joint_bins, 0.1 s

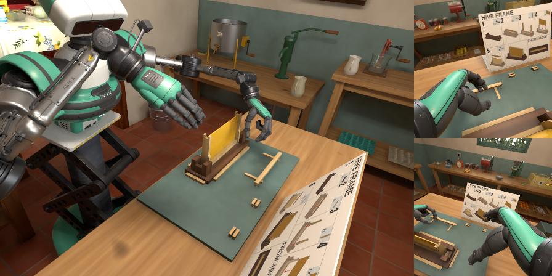R joints 80 57 -34 127 67 -91 80, 488 -150 332, 20 46 -87, 96 -25 9, 96, tips 15 -12 123, 21 106 124, 4 106 125, -13 107 122, -28 104 102. L joints 79 46 -63 83 86 -54 28, 644 135 140, -9 -49 -86, -98 20 -1, 26, tips 15 -26 124, 23 -67 126, 7 -68 125, -10 -40 66, -21 -39 59. Torso joints 204. Base. Camera 728 -674 629, -26 80 -54, 93 35 7

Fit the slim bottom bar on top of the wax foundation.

128 128 128 128 128 128 128 255 128 128 128 128 128 128 128 128 128 128 128 128 128 128 128 130 113 128 102 130 127 112 70 128 128 128 128 128 128 128 128 128 128 128 128 128 128 128 128 128 128 128
